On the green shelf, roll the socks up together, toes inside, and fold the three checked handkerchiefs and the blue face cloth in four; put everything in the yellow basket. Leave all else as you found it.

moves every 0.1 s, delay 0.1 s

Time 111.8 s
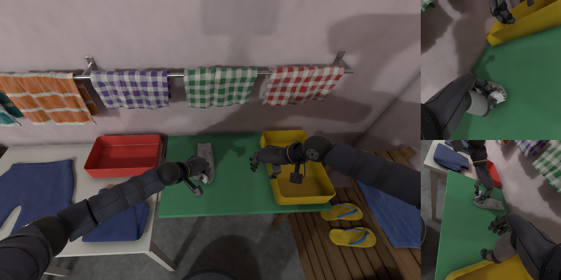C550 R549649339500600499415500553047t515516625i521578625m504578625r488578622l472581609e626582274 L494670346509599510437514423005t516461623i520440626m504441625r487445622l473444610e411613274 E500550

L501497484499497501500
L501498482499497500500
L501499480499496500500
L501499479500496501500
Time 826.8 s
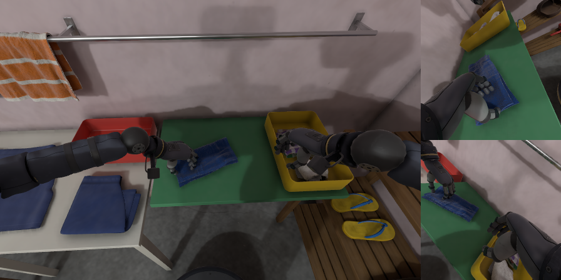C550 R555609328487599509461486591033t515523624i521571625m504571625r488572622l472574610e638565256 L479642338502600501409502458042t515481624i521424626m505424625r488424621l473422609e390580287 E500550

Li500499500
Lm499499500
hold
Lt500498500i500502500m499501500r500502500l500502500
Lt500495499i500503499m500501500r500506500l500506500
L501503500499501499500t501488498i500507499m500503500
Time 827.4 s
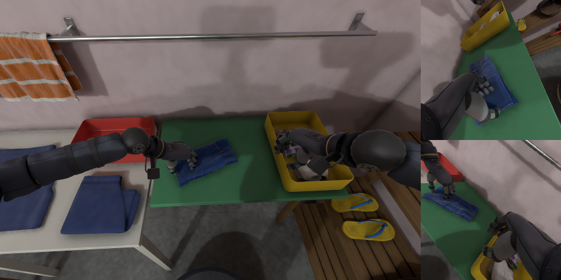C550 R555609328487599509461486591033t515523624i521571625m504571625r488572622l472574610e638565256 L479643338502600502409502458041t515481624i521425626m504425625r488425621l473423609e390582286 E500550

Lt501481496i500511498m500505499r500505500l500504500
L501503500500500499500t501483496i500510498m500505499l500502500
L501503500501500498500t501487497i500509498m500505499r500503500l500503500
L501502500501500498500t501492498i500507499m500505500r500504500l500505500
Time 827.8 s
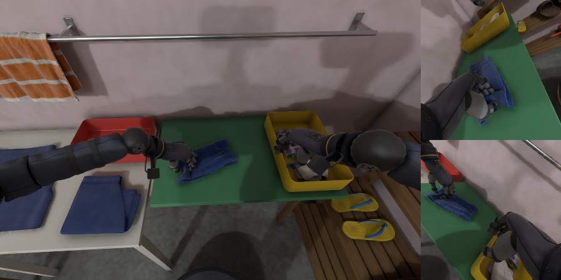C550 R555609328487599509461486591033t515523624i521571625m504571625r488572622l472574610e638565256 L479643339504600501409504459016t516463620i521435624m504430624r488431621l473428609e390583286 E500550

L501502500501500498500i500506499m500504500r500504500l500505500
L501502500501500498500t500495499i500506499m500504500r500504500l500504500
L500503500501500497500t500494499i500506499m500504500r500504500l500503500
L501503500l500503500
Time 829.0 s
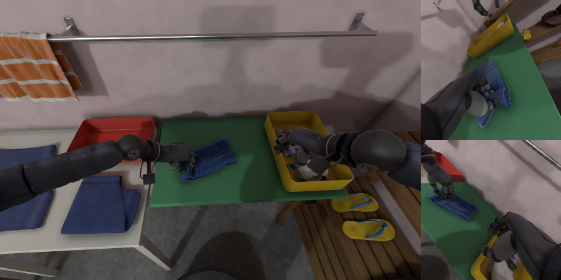C550 R555609328487599509461486591033t515523624i521571625m504571625r488572622l472574610e638565256 L481643339516598507411518459006t516459621i521439625m504438624r488441621l473439609e388585282 E500550

L501503500
L501503500500500498500t500490497r500501500l500501500
hold
Lr500501500
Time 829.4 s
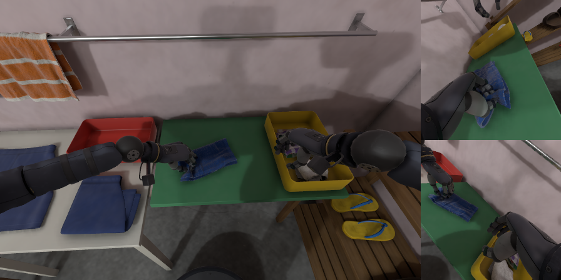C550 R555609328487599509461486591033t515523624i521571625m504571625r488572622l472574610e638565256 L481643340519598508411521459006t517459621i521439625m504439624r488442621l473440609e388585281 E500550

L501503500i499511497m500504499l500501500
Lr500501500
hold
Lt501489496m500505498r500501500l500501500
Li500511496
Lr500501500
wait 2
L501499500
L501496500
L502493501t500488496r500501500
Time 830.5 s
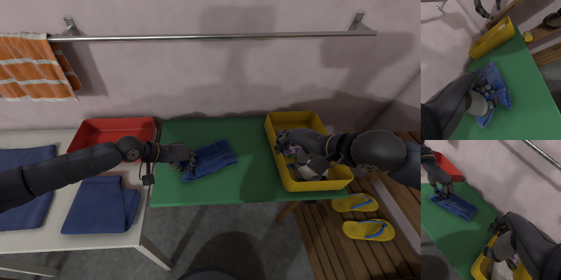C550 R555609328487599509461486591033t515523624i521571625m504571625r488572622l472574610e638565256 L482643340519598508411521459005t517459622i522439625m504439625r488444622l473442609e388585281 E500550

L502491501
L502491500
L501492500i499512496l500501500
L501491501
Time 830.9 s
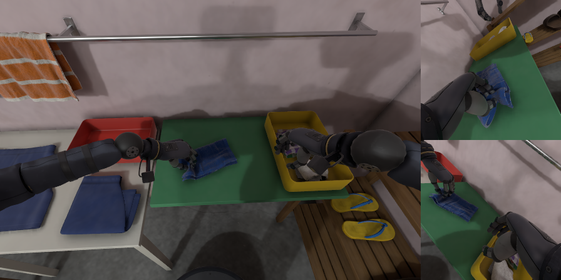C550 R555609328487599509461486591033t515523624i521571625m504571625r488572622l472574610e638565256 L482640340519598508411521459005t517459622i522439625m504439625r488444622l473442609e388584282 E500550

L501492501
L501495500
hold
hold
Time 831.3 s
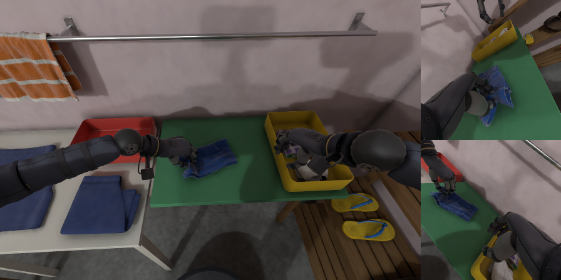C550 R555609328487599509461486591033t515523624i521571625m504571625r488572622l472574610e638565256 L483636340519598508411521459005t517459622i522439626m504439625r488444622l473443609e387583282 E500550

hold
L502497501500500501500
L504494502499500503500
L506491503499500504500
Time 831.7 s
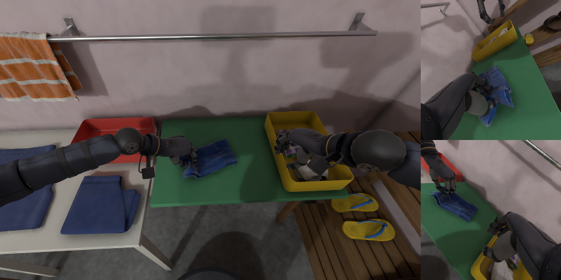C550 R555609328487599509461486591033t515523624i521571625m504571625r488572622l472574610e638565256 L483636340518598508411519459005t517459622i522439626m504439625r488444622l473443609e388583283 E500550

L507489504498499505500
L508488504498499505500
L509488504498499505500
L510489504497500506500r500501500
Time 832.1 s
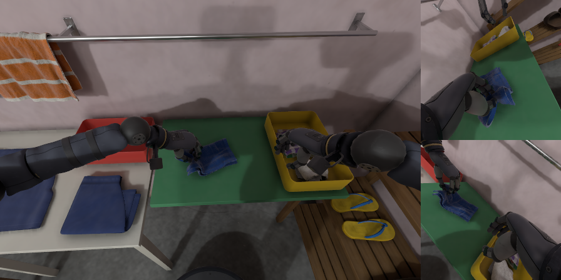C550 R555609328487599509461486591033t515523624i521571625m504571625r488572622l472574610e638565256 L486631342511599505410512458005t517459622i521439626m504439625r488444622l473443609e391581288 E500550

L511490506497500507500
L512492506497500508500t500487495i499512496m500505499
L513493506496500508500
L513493506496500508500
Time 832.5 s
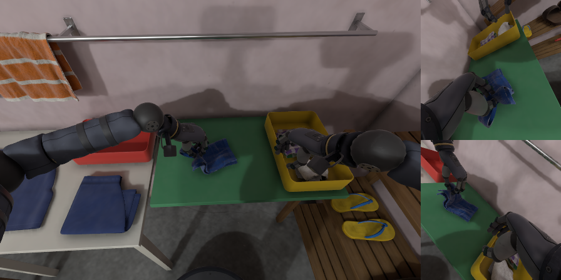C550 R555609328487599509461486591033t515523624i521571625m504571625r488572622l472574610e638565256 L491627344499600500410500457005t517460623i521439625m504440625r488445622l473443609e398579295 E500550

L513494506497500508500i499512496m500505498l499501500
L514496507497500509500t501486494r500501500
L514498507496500509500t501485494
L514499507496500509500
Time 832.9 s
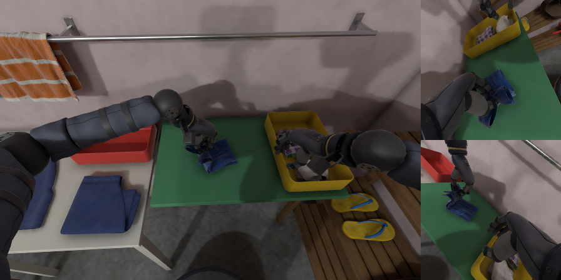C550 R555609328487599509461486591033t515523624i521571625m504571625r488572622l472574610e638565256 L496625347487599494411485457005t516461623i521440625m504441625r488446622l472444609e408575304 E500550

L514501507496500509500
L515502507496500509500
L514503507496500509500
L514505506496500509500
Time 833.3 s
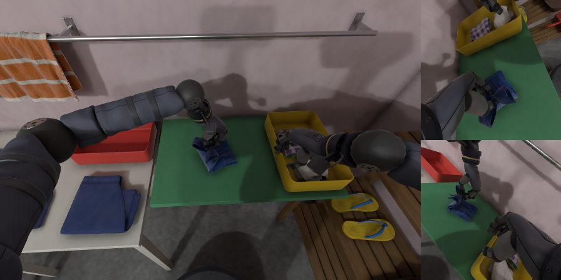C550 R555609328487599509461486591033t515523624i521571625m504571625r488572622l472574610e638565256 L502625350473595487414470459005t516461623i521441625m504441625r488446622l472444609e421572311 E500550

L514505507496500509500
L513506507496500509500
L512508506496500509500
L512509506496500509500
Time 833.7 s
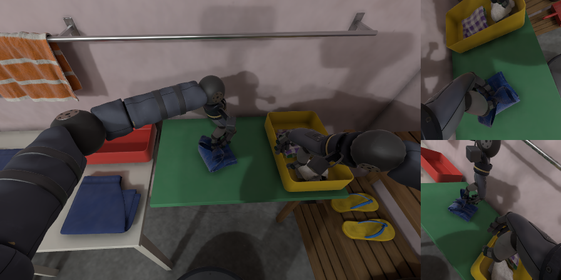C550 R555609328487599509461486591033t515523624i521571625m504571625r488572622l472574610e638565256 L507628353460590481419456462005t516461623i521441625m504442624r488446622l472444609e436570315 E500550

L512510506496500509500
L511511505497500509500
L509511504497500508500
L507509504497500507500l500501500
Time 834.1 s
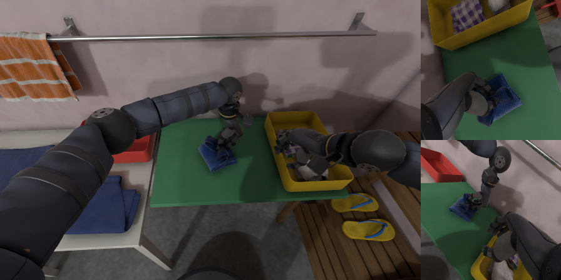C550 R555609328487599509461486591033t515523624i521571625m504571625r488572622l472574610e638565256 L512632355448582475426443465005t516461623i521441625m504442624r488446622l472444609e452570315 E500550

L505507502498500505500
L503503501
L500501500500501501500i500511497
L499500500
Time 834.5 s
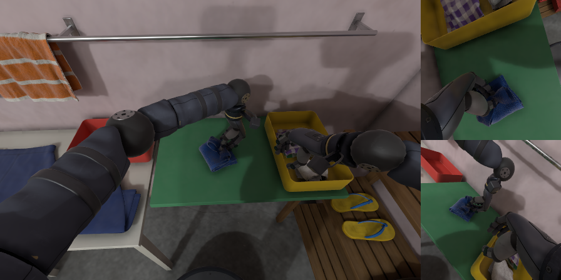C550 R555609328487599509461486591033t515523624i521571625m504571625r488572622l472574610e638565256 L513634356444578473430437466005t516461623i521441625m504442624r488446622l472445609e462570314 E500550

L500499500500500500500m501504499
Lt501483494i499512496r500501500
hold
L500500500500500499500t500484494l500501500
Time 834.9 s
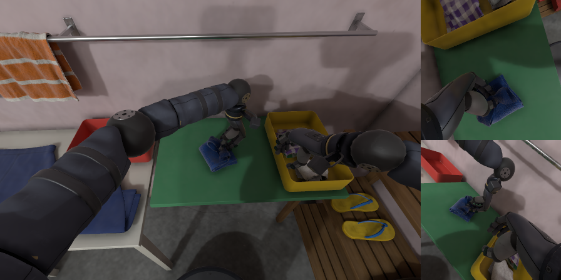C550 R555609328487599509461486591033t515523624i521571625m504571625r488572622l472574610e638565256 L514634356443578473430437467005t517461623i522441626m504442625r488447622l472445609e462570314 E500550

L501499500i499511496m500505498
L501498501501500498500t500489496i499508497m500503499r500499500l500499500
L502497501502500497500t499499499i499502499m500499500r500494500l500494500
L502498501502499497500t498508501i499496500m500495501r500492499l499491500
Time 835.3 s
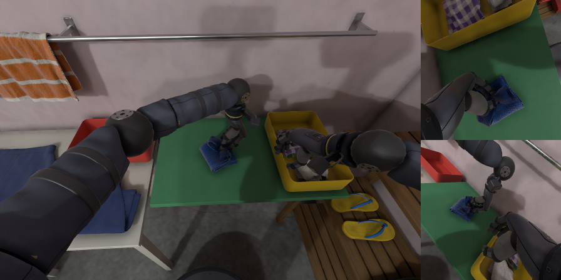C550 R555609328487599509461486591033t515523624i521571625m504571625r488572622l472574610e638565256 L514634356445579474428439466005t517461624i521441626m504442625r488447622l472445609e462570314 E500550

L502498501501499497500i500498500m500496501r500492500l500493500
L502497502501500497500t499513501i500491500m500491500r500491500l501491500e495497501
L504495502502500496500t500505500i500497499m500497499r500496500l501496500e494496502
L505493502503500493500t500508500i500492500m500492500r500491500l500490500e489498503
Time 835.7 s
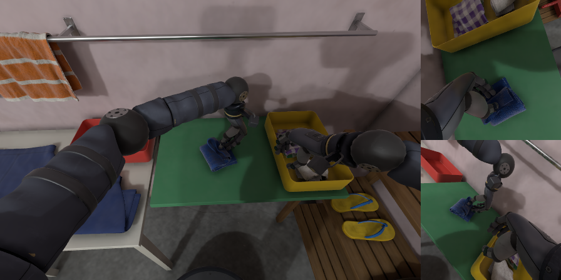C550 R555609328487599509461486591033t515523624i521571625m504571625r488572622l472574610e638565256 L515633357449583476426444464022t515472625i521435626m504434626r488436621l473434609e459569315 E500550

L506492503504500491500t500501500i500498500m500498500r500496500l500496500
L507491504505500490500t500508500i500491500m500492500r500490500l500491500
L508490503505500489500t500502500i500498500m500498500r500497500l500498500
L508490504504499490500t500507500i500493500m500494500r500493500l500493500
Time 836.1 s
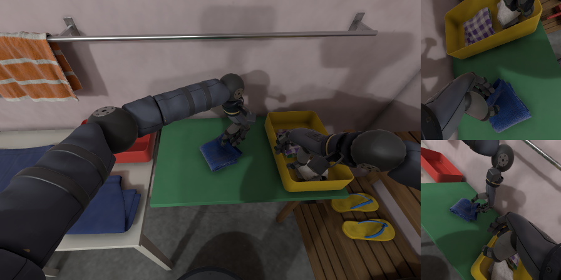C550 R555609328487599509461486591033t515523624i521571625m504571625r488572622l472574610e638565256 L519629359461590481419457461034t515478625i521428625m504428625r487428621l473426609e453569315 E500550

L508490504504499491500i500496500m500496500l500496500
L509489504504499491500
L508489505504499491500t500502500m500498500l500498500
L509490505505499491500i500499500
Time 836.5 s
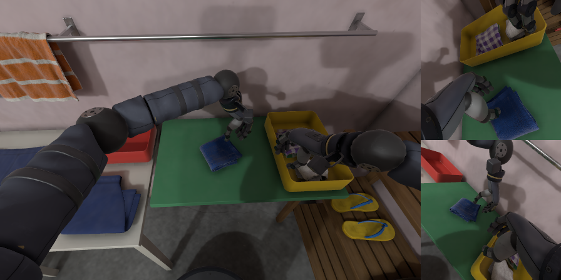C550 R555609328487599509461486591033t515523624i521571625m504571625r488572622l472574610e638565256 L523625361475596487414471457044t515483625i521424625m504424625r487423621l473421609e448569315 E500550

L508490504505498491500
L506492503503498493500
L505494502502499495500
L503497501501500497500
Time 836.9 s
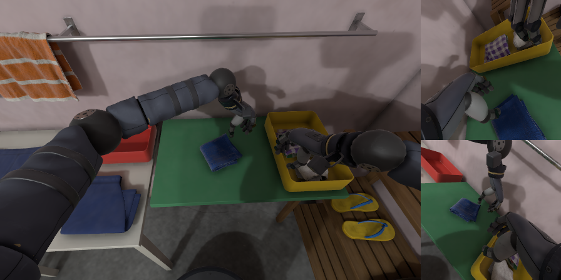C550 R555609328487599509461486591033t515523624i521571625m504571625r488572622l472574610e638565256 L527621363486599493413484454045t515483625i521423625m504423625r487423621l473420609e444570315 E500550

hold
hold
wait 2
L494501497501500498500
L487502493503500495500t500501500m500499500r500499500
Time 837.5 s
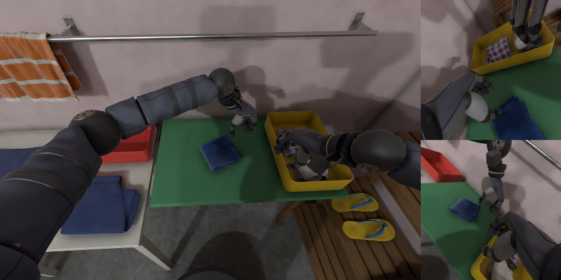C550 R555609328487599509461486591033t515523624i521571625m504571625r488572622l472574610e638565256 L528620363488599493412486454045t515483625i521423625m504423625r487423621l473420609e444571315 E500550

L479503489504501492500
L473504485505501490500e453512488
L471505484505501489500
L472505484505502489500i500499500l500499500
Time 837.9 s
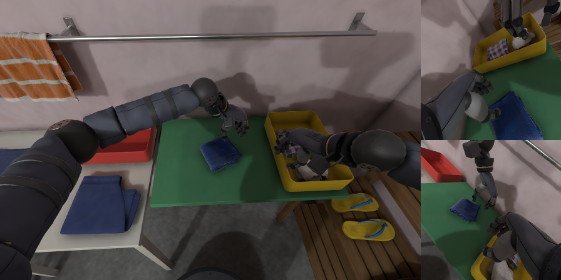C550 R555609328487599509461486591033t515523624i521571625m504571625r488572622l472574610e638565256 L520622359499600500411499454046t515484625i521423625m504422625r487422621l473420609e428575311 E500550

L473505484505502490500
L473506485505501490500t500501500m500499500r500499500
L476508487505501489500
L480510489504501490500i500499500l500499500
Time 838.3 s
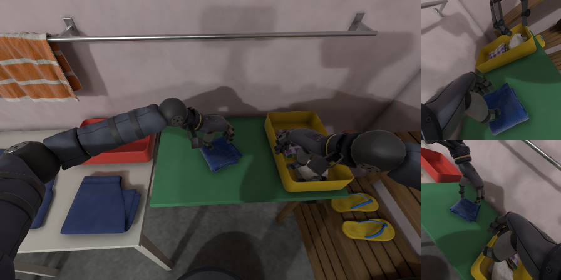C550 R555609328487599509461486591033t515523624i521571625m504571625r488572622l472574610e638565256 L508624352515599508411517457047t515484625i521422625m504422625r487422621l473419609e409582301 E500550

L486514493503501492500
L493516496503500494500t500501500i500499500r500499500
L497518498502500495500
L499517500502500496500
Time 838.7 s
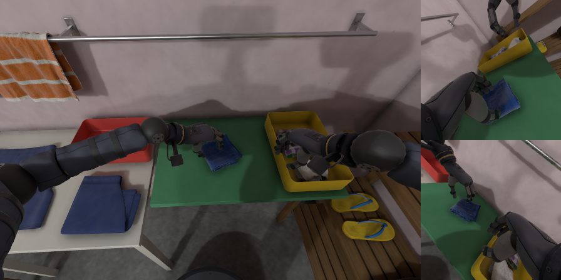C550 R555609328487599509461486591033t515523624i521571625m504571625r488572622l472574610e638565256 L502630349528595514414531459048t515485625i521421625m504421625r487421621l473419609e400587292 E500550

L500516500501500497500
L500514500501500498500
L500512500501500498500
L500510500
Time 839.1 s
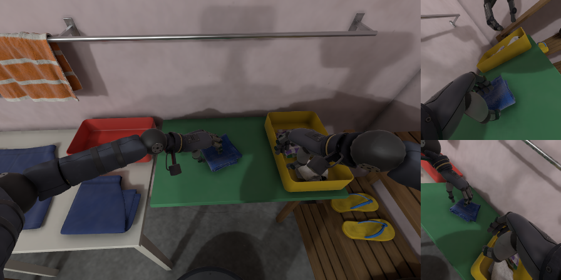C550 R555609328487599509461486591033t515523624i521571625m504571625r488572622l472574610e638565256 L502637349532593516416536460049t515485625i521421625m504421625r487420621l473419609e400591289 E500550

L500508500500500499500
L500505500
L500503499
hold
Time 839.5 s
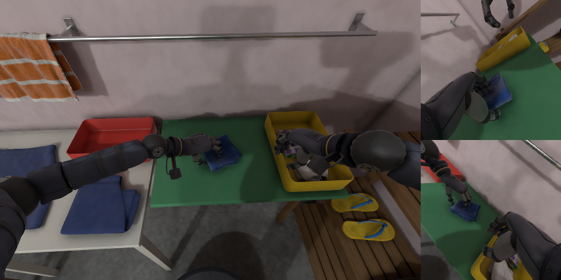C550 R555609328487599509461486591033t515523624i521571625m504571625r488572622l472574610e638565256 L502640349534593516416538460049t515485625i521421625m504421625r487420621l473419609e400592289 E500550

L500500500
hold
Lt501498500i500501500r500502500l500502500
L501501500499500503500t501494500i500503500m500502500
L502501501498500505500t500497500m500504500r500503500l500502500
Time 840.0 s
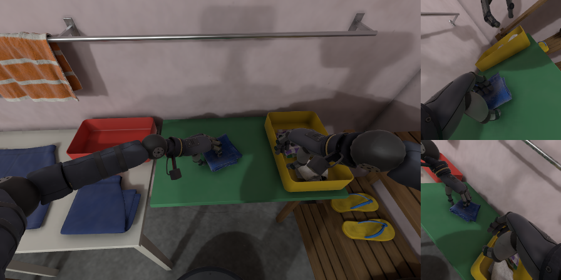C550 R555609328487599509461486591033t515523624i521571625m504571625r488572622l472574610e638565256 L502641349534593516416537460048t515484625i521422625m504421625r487421621l473419609e400593289 E500550

L501501501t500496500m500502500r500503500l500502500
L500500500501500499500t500492498i500505499m500503499r500507500l500507500
L498500499502500497500t500498500i500501500m500501500
L498500499502500497500t500493499i500504500m500503500r500505500l500506500
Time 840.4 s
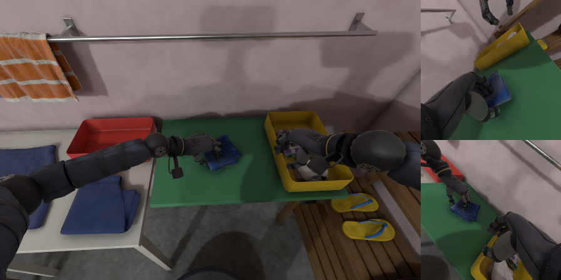C550 R555609328487599509461486591033t515523624i521571625m504571625r488572622l472574610e638565256 L502641349531594515415535460037t515477624i521426625m504425625r487427621l473425609e401592289 E500550

L498500499501500497500t501489498i500506499m500504499r500503500
L498500499501500496500t501486497i500509499m500505499r500503500l500502500
L498501499502500496500t501488497i500508499m500505499r500503500l500503500e496498498
L498501500502500497500m500505500r500504500l500504500
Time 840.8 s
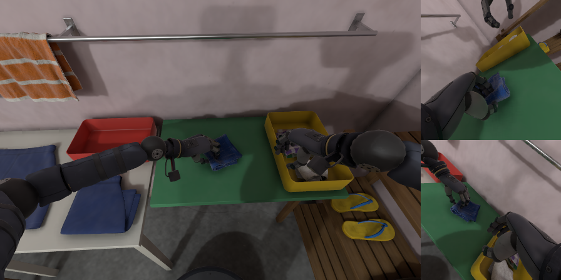C550 R555609328487599509461486591033t515523624i521571625m504571625r488572622l472574610e638565256 L502641348536591517417540461020t516466622i521433624m504430624r487431621l473429609e400593288 E500550

L499500500502500497500t500495499i500504499m500504500r500504500l500504500
L500501499501500496500t500496499i500504499m500504500r500504500l500504500
L500501499501500496500t500496499i500505499r500503500l500503500
L500501500502500497500t500496499m500503499l500503500
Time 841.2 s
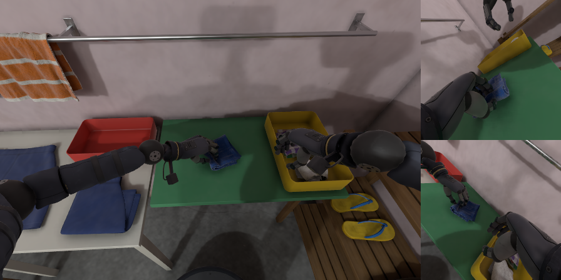C550 R555609328487599509461486591033t515523624i521571625m504571625r488572622l472574610e638565256 L502641348541589520420546462011t516461621i521437624m504435624r487436621l473434609e399593287 E500550

L501501500502500497500t500496499r500502500
L501501500501500497500t500495499i499504499m500503500r500502500l500502500
L501501501501500497500i499505499r500502500
L501501501501500497500
